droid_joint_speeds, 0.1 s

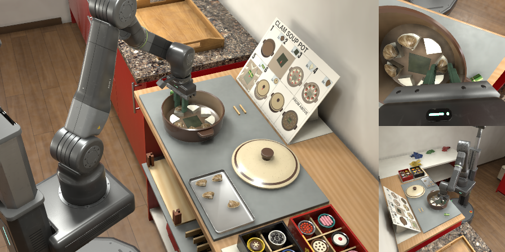R joints -13 36 94 0 50 14, 522 40 55, 0 0 -100, 1 100 0, 29. Torso joints 441. Base. Camera -408 -944 1179, 52 53 -67, 72 -69 2

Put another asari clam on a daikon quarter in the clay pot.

[-0.01, 0.01, 0.00, 0.00, -0.01, 0.01, 0.67, 0.000, 0.000, 0.000, 0.00]
